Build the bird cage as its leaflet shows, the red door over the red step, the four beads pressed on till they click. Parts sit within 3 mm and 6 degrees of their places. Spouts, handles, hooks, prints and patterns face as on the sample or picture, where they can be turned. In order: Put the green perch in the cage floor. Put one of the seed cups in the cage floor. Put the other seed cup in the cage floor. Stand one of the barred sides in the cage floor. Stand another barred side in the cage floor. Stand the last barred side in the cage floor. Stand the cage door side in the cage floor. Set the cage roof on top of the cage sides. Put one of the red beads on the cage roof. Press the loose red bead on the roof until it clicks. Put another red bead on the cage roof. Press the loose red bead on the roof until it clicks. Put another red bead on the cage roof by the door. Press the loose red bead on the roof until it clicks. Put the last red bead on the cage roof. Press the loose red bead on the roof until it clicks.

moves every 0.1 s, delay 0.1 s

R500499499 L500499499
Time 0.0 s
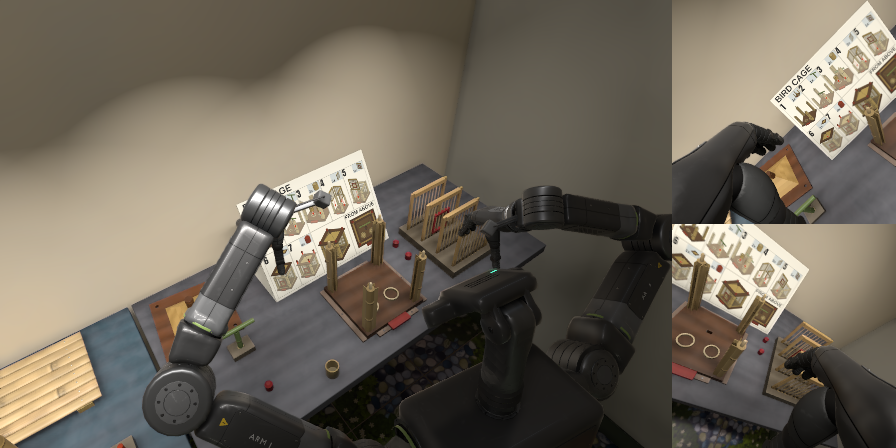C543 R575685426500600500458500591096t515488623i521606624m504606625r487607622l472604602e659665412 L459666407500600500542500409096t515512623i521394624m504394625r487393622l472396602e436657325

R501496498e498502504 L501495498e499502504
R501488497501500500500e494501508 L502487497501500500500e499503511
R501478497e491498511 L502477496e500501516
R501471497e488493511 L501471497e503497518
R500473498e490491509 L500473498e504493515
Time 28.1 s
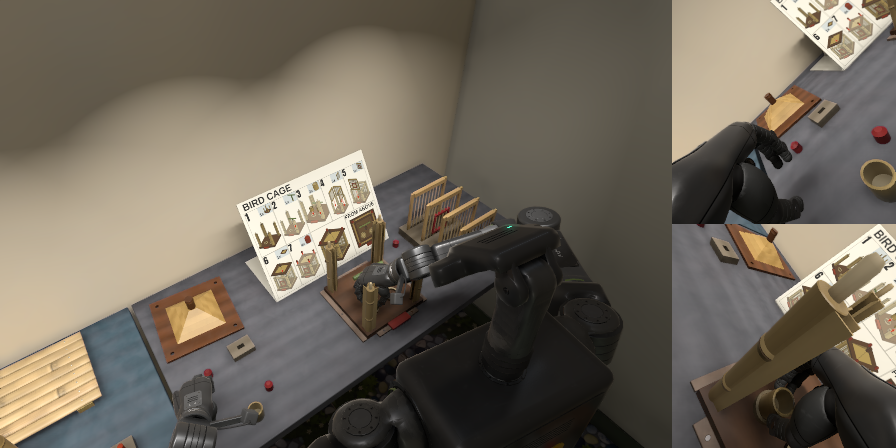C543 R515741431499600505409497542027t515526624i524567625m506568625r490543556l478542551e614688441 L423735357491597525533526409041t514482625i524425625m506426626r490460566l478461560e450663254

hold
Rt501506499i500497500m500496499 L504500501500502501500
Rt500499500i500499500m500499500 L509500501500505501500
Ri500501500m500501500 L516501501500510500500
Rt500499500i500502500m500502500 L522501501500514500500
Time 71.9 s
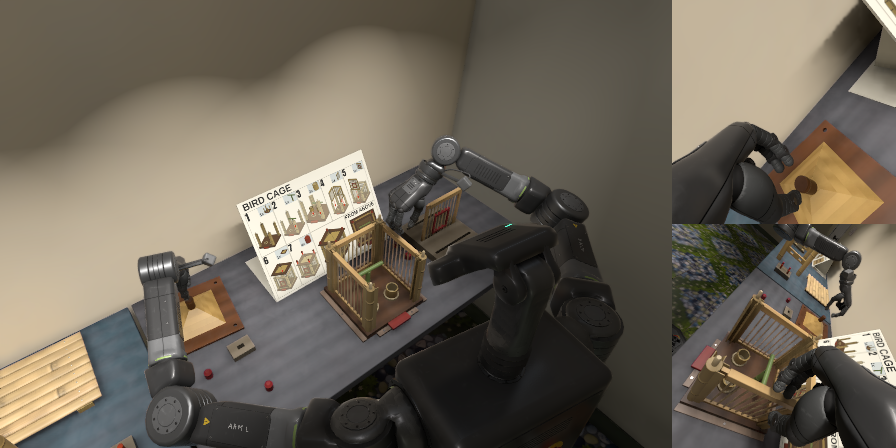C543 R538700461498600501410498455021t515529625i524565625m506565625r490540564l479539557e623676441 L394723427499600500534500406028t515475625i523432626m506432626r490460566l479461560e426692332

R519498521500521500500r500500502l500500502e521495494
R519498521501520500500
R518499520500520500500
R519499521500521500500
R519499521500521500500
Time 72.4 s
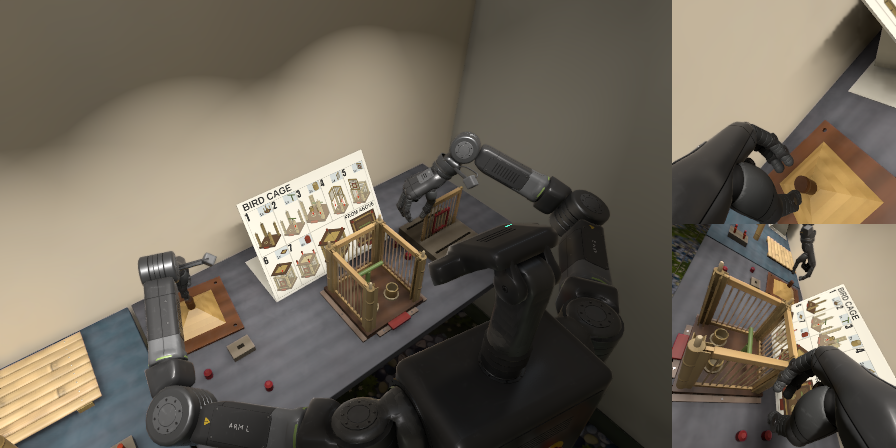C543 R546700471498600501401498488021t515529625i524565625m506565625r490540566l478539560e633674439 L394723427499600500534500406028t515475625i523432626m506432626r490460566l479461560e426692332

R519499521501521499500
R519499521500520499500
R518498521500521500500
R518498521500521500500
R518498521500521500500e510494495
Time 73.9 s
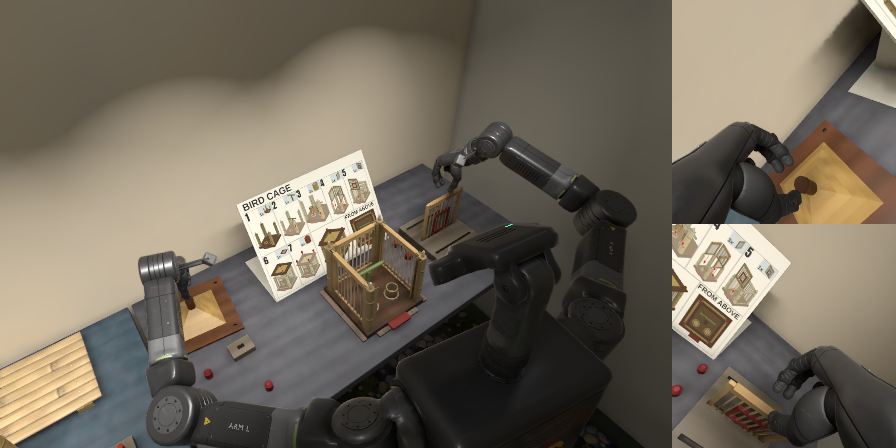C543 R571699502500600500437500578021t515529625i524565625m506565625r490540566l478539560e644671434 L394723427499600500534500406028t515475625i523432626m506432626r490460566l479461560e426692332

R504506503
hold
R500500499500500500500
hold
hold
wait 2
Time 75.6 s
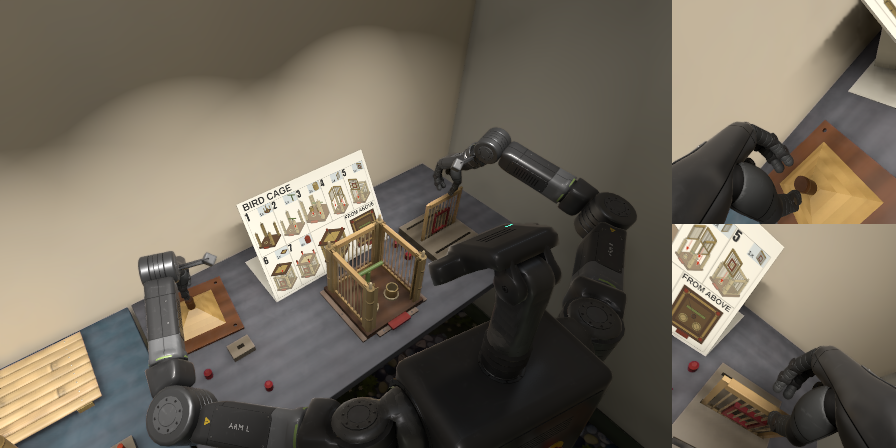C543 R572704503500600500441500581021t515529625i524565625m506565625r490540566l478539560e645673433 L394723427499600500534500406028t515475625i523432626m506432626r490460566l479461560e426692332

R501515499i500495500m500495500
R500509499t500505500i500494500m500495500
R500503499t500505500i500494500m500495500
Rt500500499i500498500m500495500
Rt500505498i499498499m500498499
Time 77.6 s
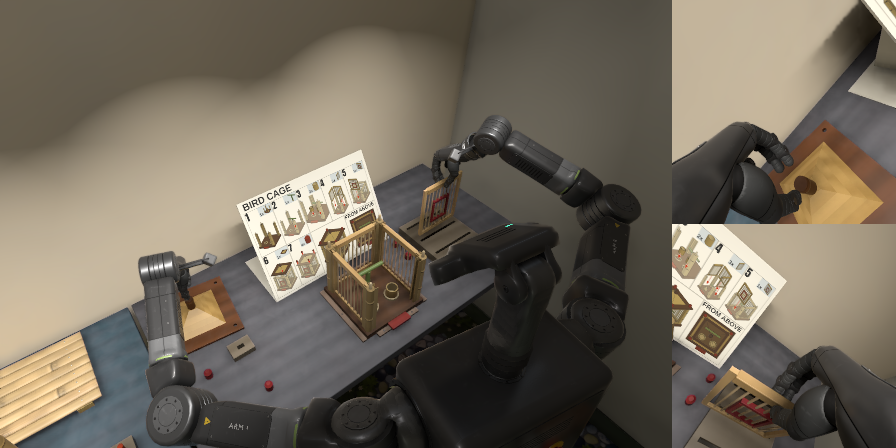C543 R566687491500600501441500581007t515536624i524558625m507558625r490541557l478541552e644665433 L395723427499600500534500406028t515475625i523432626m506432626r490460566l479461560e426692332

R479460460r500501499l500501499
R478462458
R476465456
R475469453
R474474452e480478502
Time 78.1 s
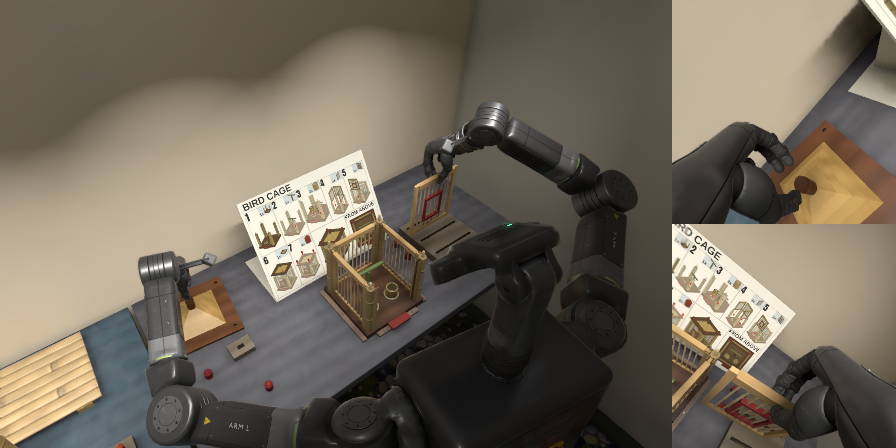C543 R555669471500600501441500581007t515536624i524558625m507558625r490542556l478542551e638656435 L394723427499600500534500406028t515475625i523432626m506432626r490460566l479461560e426692332

R473478450e479477501
R473484449
R472487447
R472490447
R472491448500500501500
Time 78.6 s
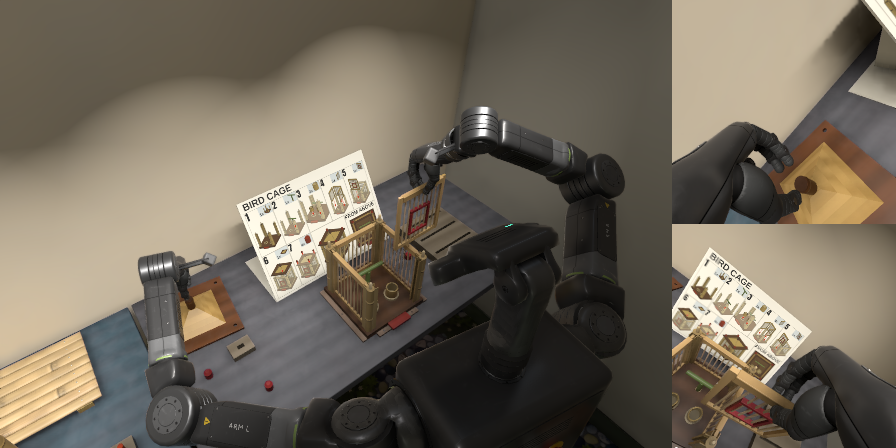C543 R542659447500600501441500581007t515536624i524558625m507558625r490542556l478542551e627645435 L394722427499600500534500406028t515475625i523432626m506432626r490460566l479461560e426692332

R475495453
R480504462e475487498
R487511474m499493496r500501500e484493499
R494515486
R500512494
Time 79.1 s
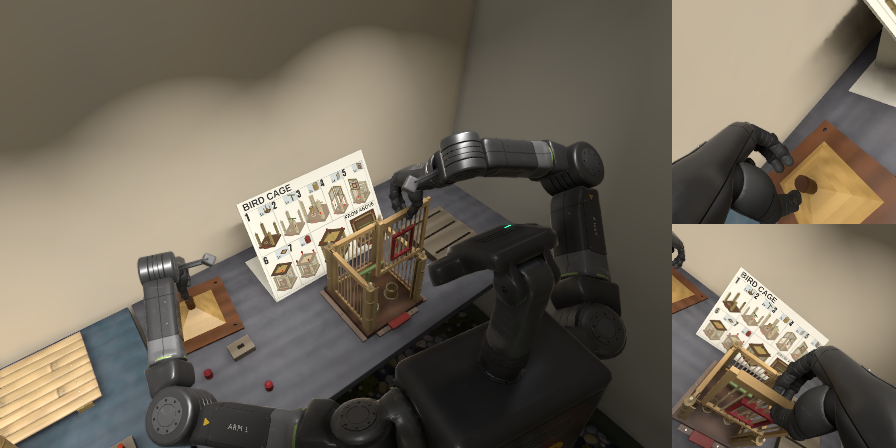C543 R530660427500600501441499581007t515536624i524558625m507558625r490542556l478542551e614638435 L394723427500600500534500406028t515475625i523432626m506432626r490460566l479461560e426692332

R502507499
hold
hold
hold
hold
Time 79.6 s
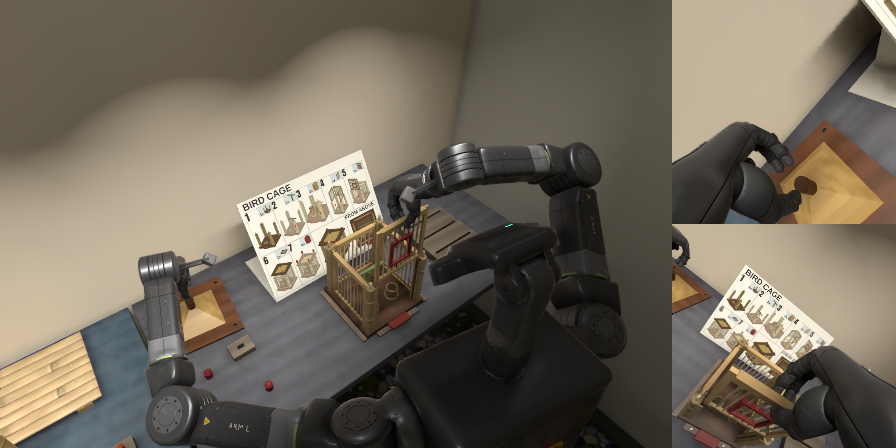C543 R530663426500600501441499581007t515536624i524558625m506558625r490543556l478542551e614639435 L394723427499600500534500406028t515475625i523432626m506432626r490460566l479461560e426692332

hold
hold
R503499500
hold
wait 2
R502500500
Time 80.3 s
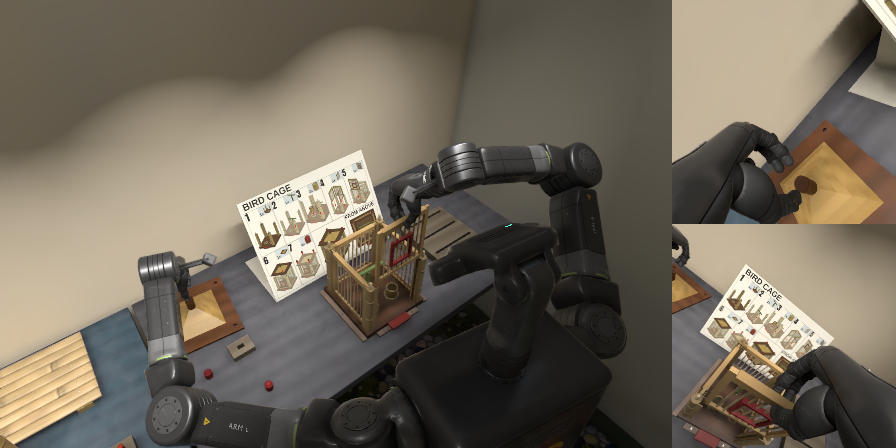C543 R530663426500600501441499581007t515536624i524558625m506558625r490543556l478542551e614639435 L394723427499600500534500406028t515475625i523432626m506432626r490460566l479461560e426692332

R502501500499500501500
R502505500499501502500
R502508500
R501509500
R501508500
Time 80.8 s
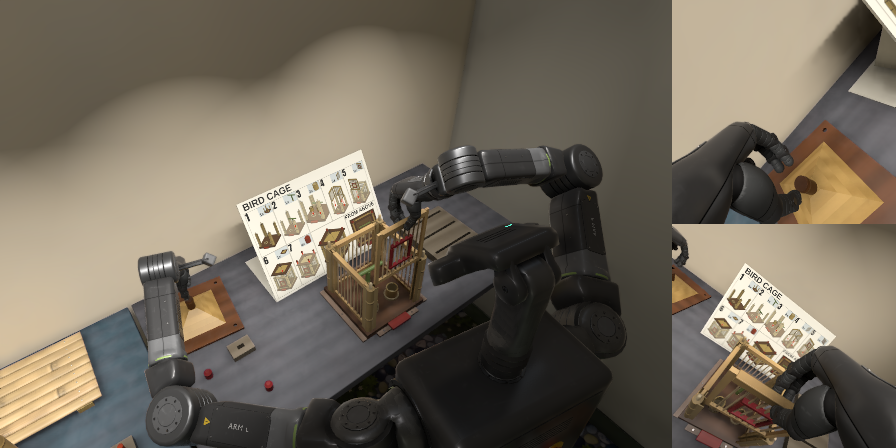C543 R530666426498600500442499581007t515536624i524558625m506558625r490543556l478542551e615641436 L394723427499600500534500406028t515475625i523432626m506432626r490460566l479461560e426692332

hold
R502501499
hold
hold
hold
R501505500
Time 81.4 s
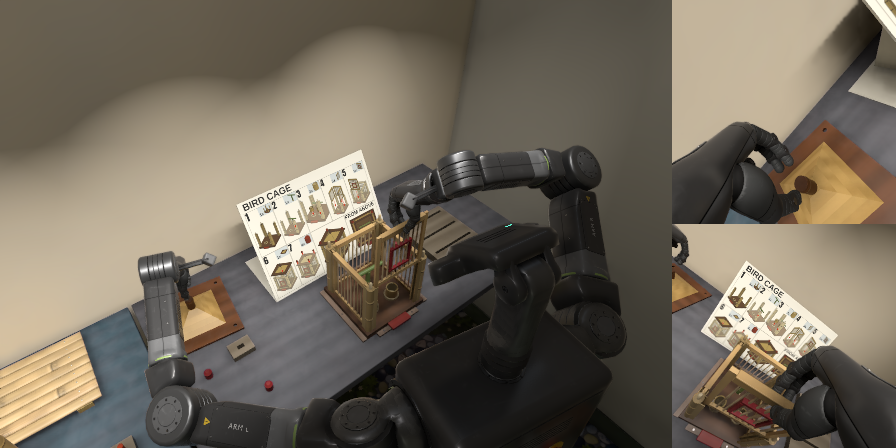C543 R530668426498600500442499581007t515536624i524558625m506558625r490543556l478542551e615642436 L394723427499600500534500406028t515475625i523432626m506432626r490460566l479461560e426692332

R501513500
R502527499
R502538499
R502546499
R501548500e504522507
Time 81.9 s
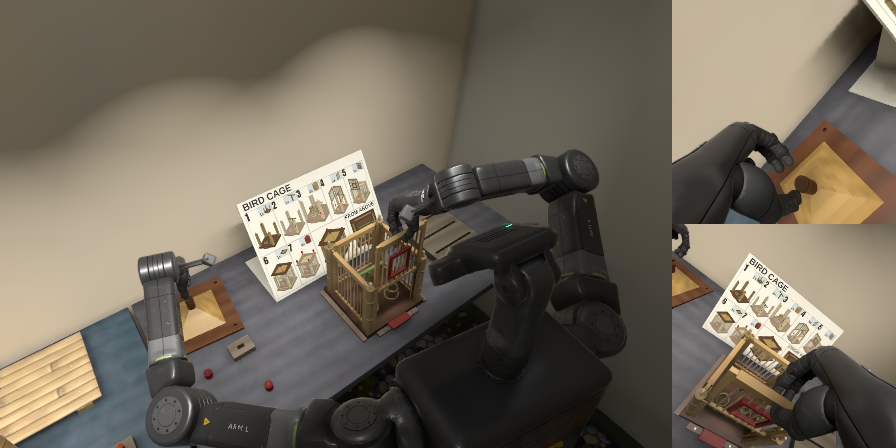C543 R530677426498600500442499582007t515536624i524558625m506558625r490543556l478542551e616647438 L394723427499600500534500406028t515475625i523432626m506432626r490460566l479461560e426692332

R501549499
R502548499
R502543499
R502537499
R501526499
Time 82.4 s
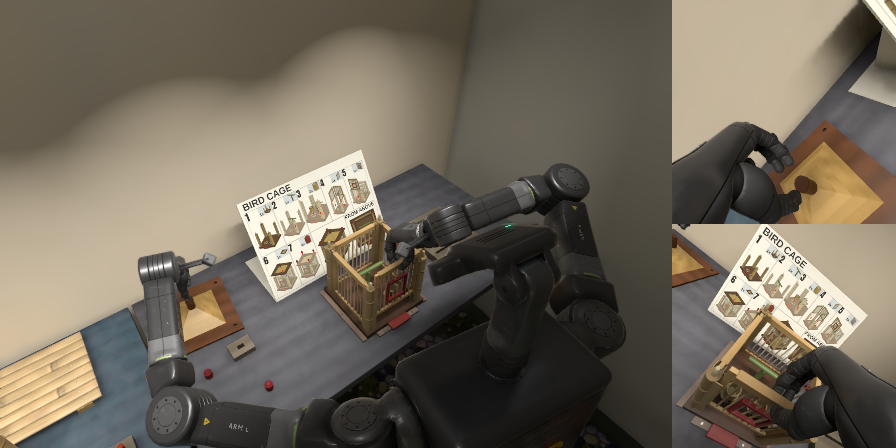C543 R530700426498600500442499582007t515536624i524558625m506558625r490543556l478542551e617658441 L394723427499600500534500406028t515475625i523432626m506432626r490460566l479461560e426692332

R501516499500499500500
R501507499
Rm499494498
hold
hold
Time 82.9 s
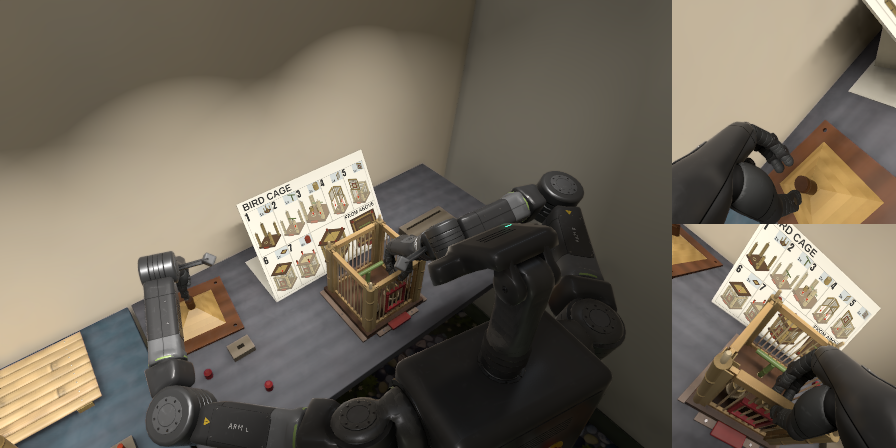C543 R530708426498600500441499581007t515536624i524558625m506558625r490543556l478542551e617663442 L394723427499600500534500406028t515475625i523432626m506432626r490460566l479461560e426692332

Rt501507498i499496499m500497499 L501503499500499500500
Rt501500500i500499500m501500500 L501508499
Rt500499500i500501500m500501500 L501516499
Rt500498500i500502500m500502500 L501521500
Rt500498500i500502500 L501523500
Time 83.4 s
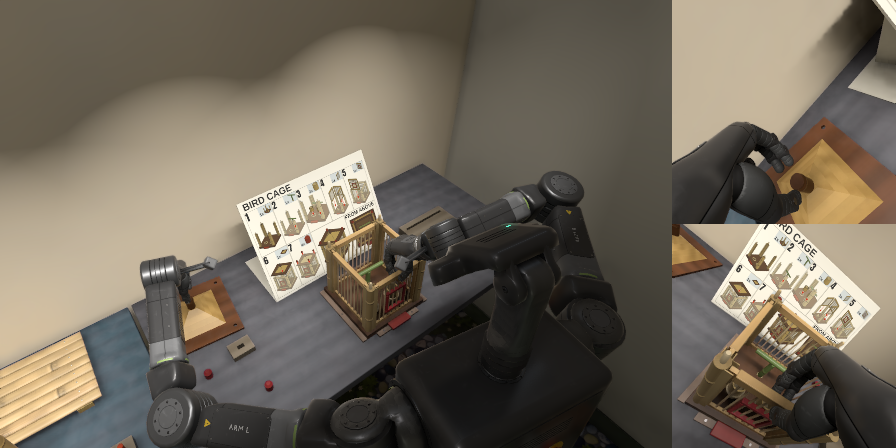C543 R530708426498600500441499581010t515534624i524559626m506559625r490543556l478542551e617663442 L394727427500600500534500406028t515475625i523432626m506432626r490460566l479461560e427693332

Rt500497500i500503500m500503500 L501521500t500496500i500503500m500503500
Rt500495500i500506500m500505500r500499502l501498502 L501517499500500500500t500494500i500506500m500506500
Rr500498506l500499503 L502512499
Rr500499505l501498506 Lt500495500i500506500m500506500
Rr500499503l500499504 L502501500t500495500i500506500m500500499
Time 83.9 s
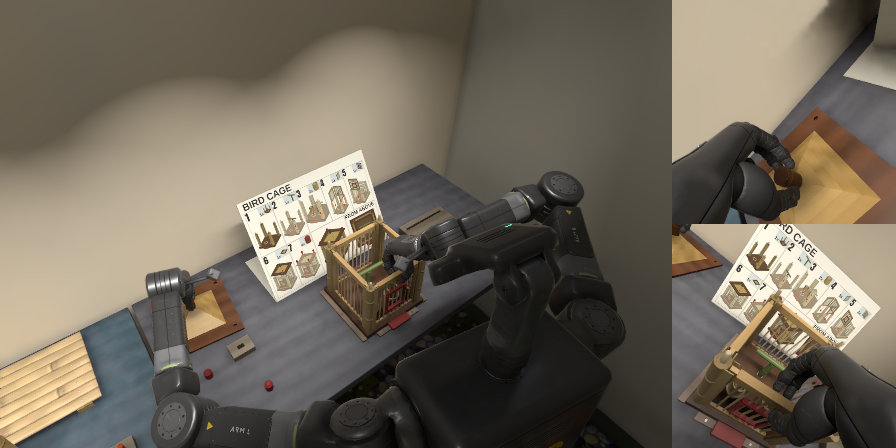C543 R530708426498600500441499581021t515529624i524565626m506565625r490541560l478541553e617663442 L394736427500600500534500406018t515470625i523437626m506437626r490460566l479461560e427697331

Rt500499500r500500502 L501499500t500498499i500501499m500502499
Rr500500502l500500502 Lt501489496i499505498m500505497r500500498l500500499
Rr500500503 Lt502480492i499508496m499510496r500500497l501500497
Lt502481494
Rr500500502l500500501 Lr500500497
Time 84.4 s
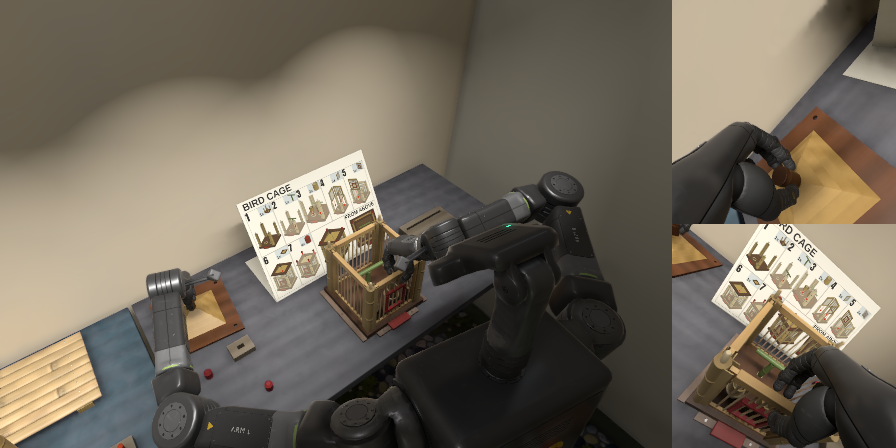C543 R530708426498600500441499581023t515528624i524566626m506565625r490541564l478540558e617663442 L394737427500600500534500406014t515468624i524439625m506438625r490460564l479461558e428698331

Lt502483495m500509497r500500497l501500498
Rr500499501 Ll500500498
Rr500499501l501500501 Lr500500497l500500498
Ll500500498
R502496500 L501497499r500500497l500499498
R502490501 L501496499
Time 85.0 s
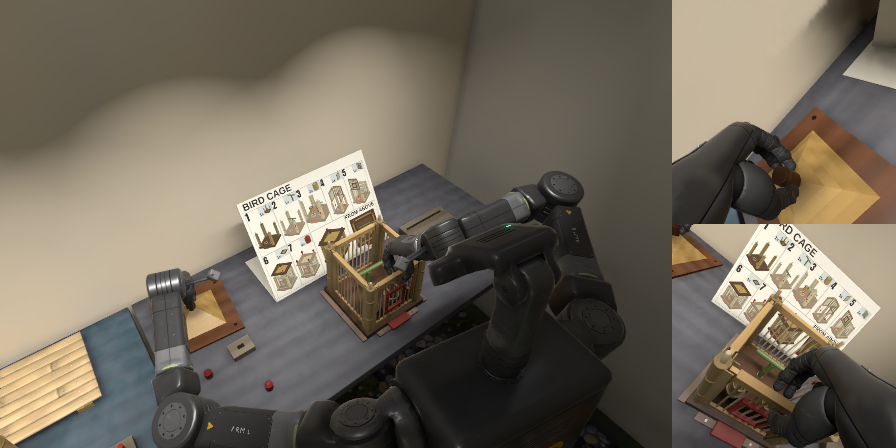C543 R530708426498600500441499581023t515528624i524566626m506565625r490540566l479540559e617663442 L394737427500600500534500406014t515467624i524440625m506438625r491460560l479461555e428698331

R505481506t500498500i499502500m500503500l500499500 L501493499r499499498l500499498
R510472513500499500500 L502488500
R518470525500498500500e529489492 L504476500t502481493i498509497m499510495r500499499l500499498
R526474537500497500500e540494489 L508462501t502478492i498510497m499512495r500499499
R531482545500497500500 L512449501t502476490i497511496m499513494l500499499
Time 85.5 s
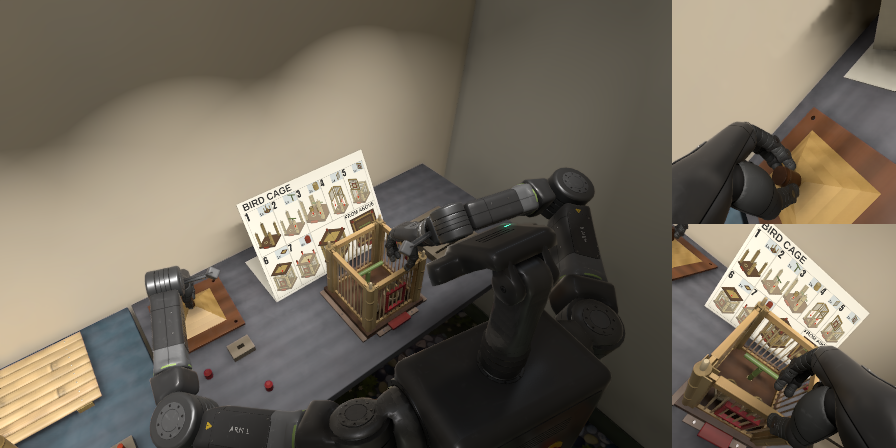C543 R533699431499600500440499580027t515526624i523568626m506568625r490540566l479539559e622659440 L394733427500600500534500406014t516467624i524439625m506438625r490459557l478459552e427696331

R533487549500497500500 L516441502r500499499
R533491550500496500500 L519439502500499500500r500499499
R533492550500496499500 L520439502t502477491i498512496e499478511
R532493549501496499500 L519441501e499475513
R532494548501496499500 L520441501
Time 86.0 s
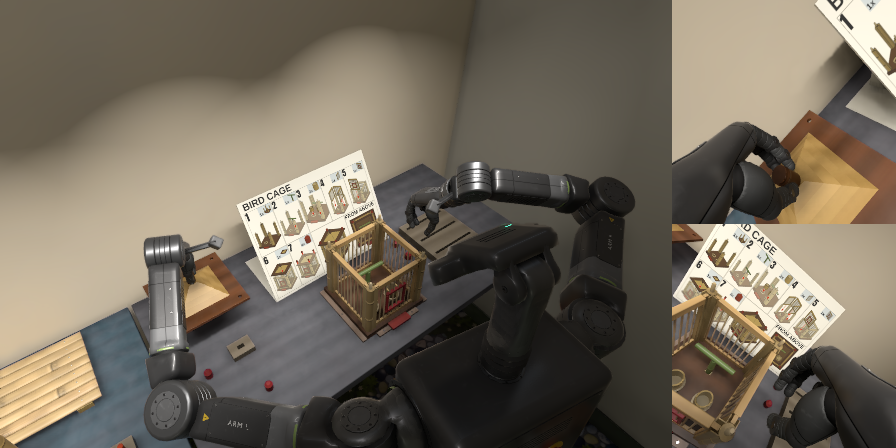C543 R547693454499600499436500577027t515526624i523568626m506568625r490540566l479539559e641662434 L401708428500600500535500406013t516466624i523439625m505438625r490458556l478458551e426688334

R533494549501496500500 L520440501
R533494549500496500500 L520439502
R530496545501497500500 L521440502500499500500
R526501538501497499500e505501497 L524442502
R518506526 L533450503
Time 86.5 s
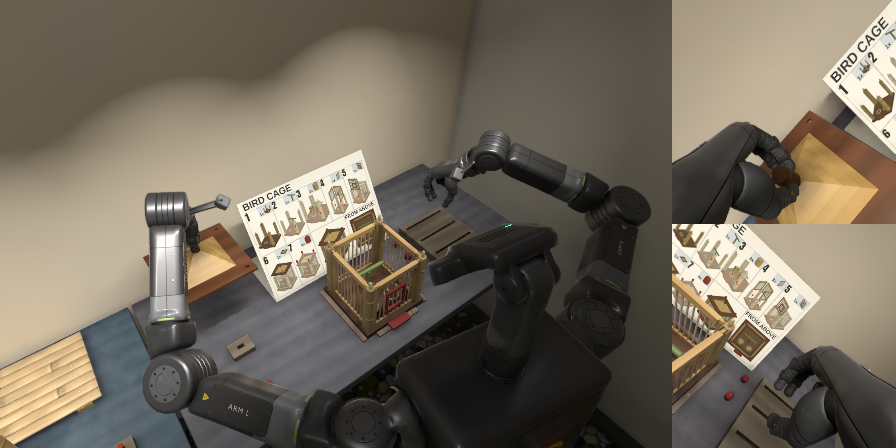C543 R562691478500600499431501572027t515526624i523568626m506568625r490540566l479539559e648666431 L410680429500600500536500407013t516467624i523439625m505438625r490458556l478458551e427676342

R510510514 L544463504500499500500t500477491
R504511504 L553480505
L558494505500499500500
L559503505500499500500e507502514
R500499499 L560508506500498500500e508503515
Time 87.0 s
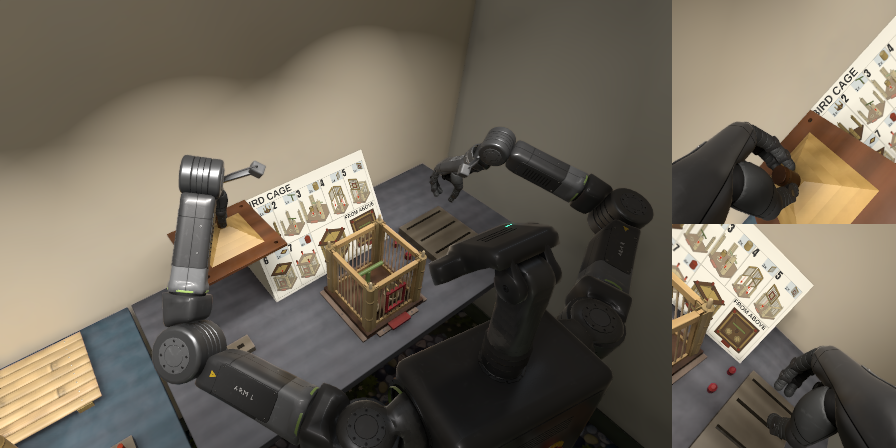C543 R567695486500600500430500571027t515526624i523568626m506568625r490540566l479539559e649667430 L431666431500600500537500407013t515467624i523439625m505438625r490458556l478458551e431669350

L558508506e508498514
L559509506e509494515
L559508505500499500500e510489515
L560508505500498500500e513486518
L560508505e515480518
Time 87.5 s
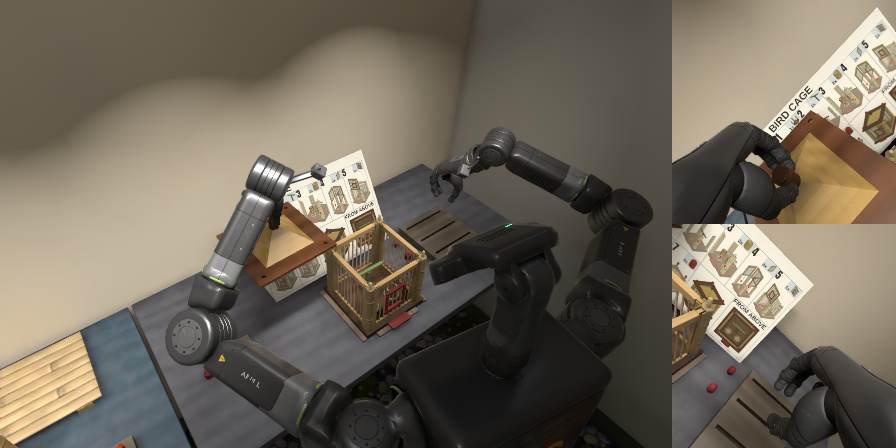C543 R567695486500600500430500571027t515526624i523568626m506568625r490540566l479539559e649667430 L460671435499600500539500408013t515466624i523439625m505438625r490458556l478458551e435667357

L559508506500498499500e519482522
L559508505e522480523
L559509506500498499500e526483526
L557508505500499500500e527478523
L553507505500499500500e528483523
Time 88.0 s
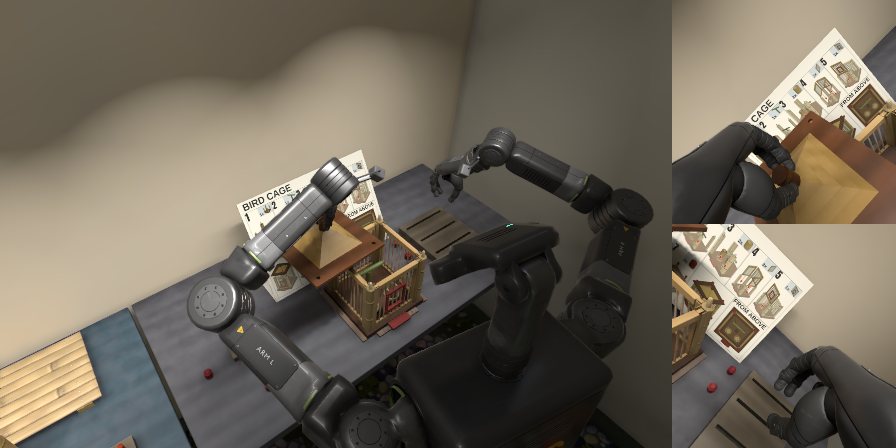C543 R567695486500600500430500571027t515526624i523568626m506568625r490540566l479539559e649667430 L488676438500600500542500409013t515466624i523439625m505438625r490458556l478458551e444659368

L543505503500499500500t500478491m501513494e524489519
R499498498500499500500 L530504501
L516500500
R499498498
L500498499
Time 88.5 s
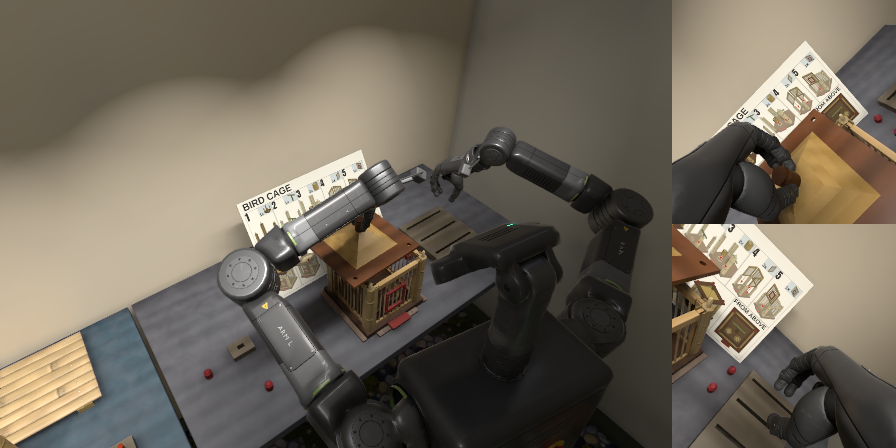C543 R567695486500600500429500571027t515526624i523568626m506568625r490540566l479539559e649667430 L507679441499600500543500410013t515467624i523440625m506438625r490458556l478458551e454654376

hold
hold
hold
hold
R499498498 L499498497
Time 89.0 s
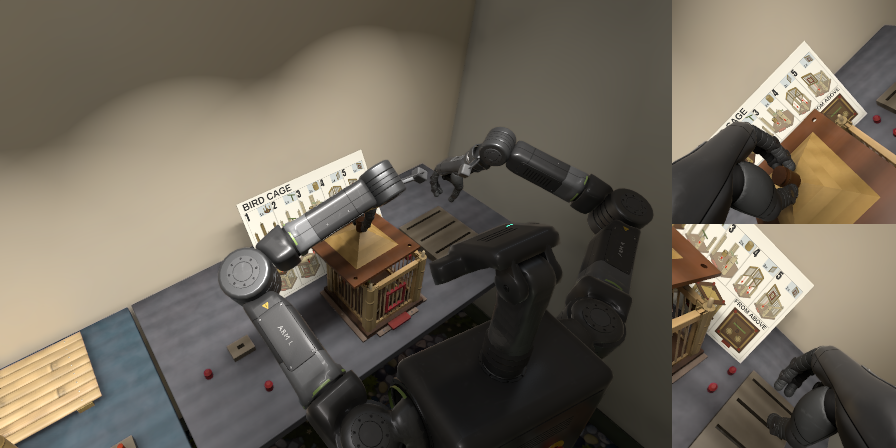C543 R567695486500600500429500571027t515526624i523568626m506568625r490540566l479539559e649667430 L507679441500600500544500410013t514467624i523440625m506438625r490458556l478458551e455654377

R497498498 L498498497
L498498497
L498498498
hold
R500499498
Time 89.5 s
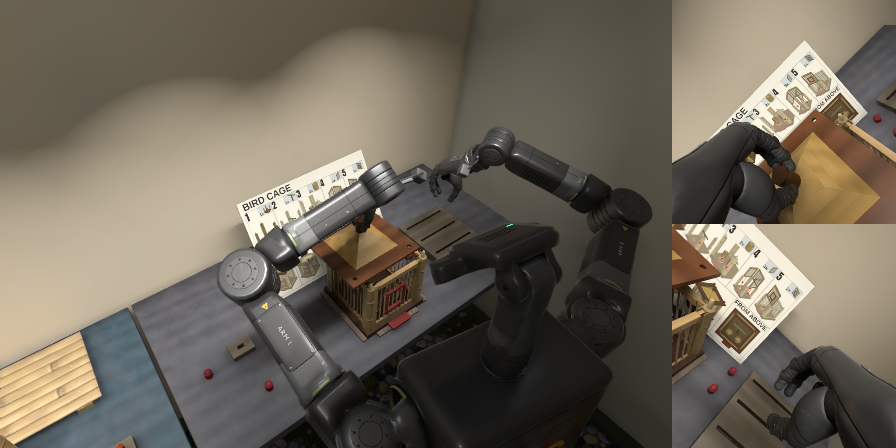C543 R567695486500600500429500571027t515526624i523568626m506568625r490540566l479539559e649667431 L507679440500600500544500410013t514467624i523440625m506438625r490458556l478458551e454654376

hold
L503498499
L508499500501500500500
L515500502502501501500
L520501503503502501500
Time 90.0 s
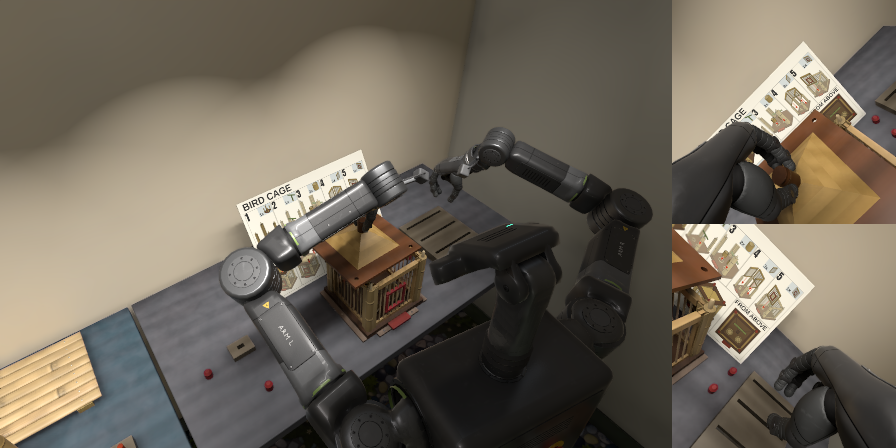C543 R567695485500600500429500571027t515526624i523568626m506568625r490540566l479539559e649667431 L509680441500600500544500410013t514467624i523440625m506438625r490458556l478458551e455654377

L521503503e513496508
L520504503502501500500e511489505
L513506501e507491502
L506509499501501500500e503497501
L500509499
